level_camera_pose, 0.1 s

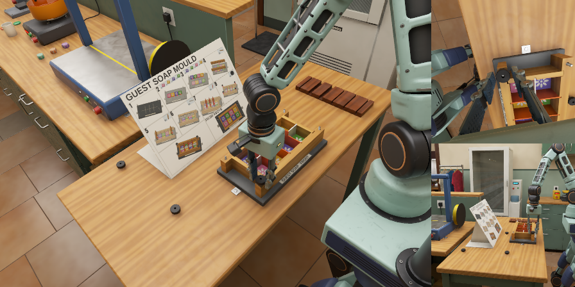R 57 680 543, 0 100 0, -77 0 64, 38. Base. Camera 774, -7 70 71, 100 10 0
R514670386500600500423500564038 B500500500

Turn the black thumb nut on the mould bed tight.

R514670386500600500402500518038
